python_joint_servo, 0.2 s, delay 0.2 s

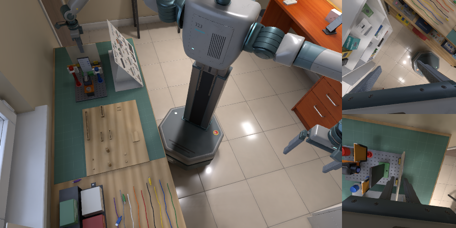R joints 77 109 -112 84 -82 57 17, 190 -822 925, -1 -1 -100, -71 -70 2, 33. L joints 146 83 -130 113 101 -102 29, 433 531 1218, 0 0 -100, 0 -100 0, 128. Torso joints 836. Base. Camera 930 214 1928, -49 -23 -84, -48 87 5
right.servo_j([1.339, 1.905, -1.949, 1.467, -1.429, 0.994, 0.299])
right.gripper.move(0.033)
left.servo_j([2.540, 1.457, -2.263, 1.976, 1.770, -1.783, 0.504])
left.gripper.move(0.128)
torso.move(0.836)
base.move(0.000, 0.000, 0.000)

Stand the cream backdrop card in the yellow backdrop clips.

right.servo_j([1.319, 1.943, -1.850, 1.501, -1.445, 1.073, 0.306])
